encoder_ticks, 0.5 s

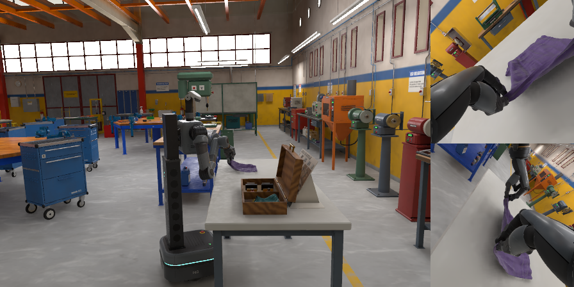R joints 0 20 -47 144 8 -88 -1, 365 -8 888, 13 -4 -99, 57 82 4, 0, tips 15 42 124, 24 51 125, 6 52 125, -14 42 56. L joints 60 98 -98 142 9 -34 83, 454 191 879, 11 -5 -99, -92 38 -12, 0, tips 20 -44 121, 25 -59 125, 6 -51 123, -14 -43 56. Torso joints 620. Base. Camera -479 -2454 1429, 28 95 -15, 96 -29 -3
2045,2278,1515,3687,2144,1044,2035,0,15,42,124,24,51,125,6,52,125,-14,42,56,2736,3160,933,3662,2154,1667,2988,0,20,-44,121,25,-59,125,6,-51,123,-14,-43,56,620,0,0,2048

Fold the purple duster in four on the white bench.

2022,2265,1501,3687,2118,1047,2023,0,20,69,111,23,36,119,6,38,118,-13,42,56,2725,3168,927,3668,2139,1662,2994,0,19,-62,113,23,-43,119,6,-44,119,-13,-42,56,621,0,0,2048
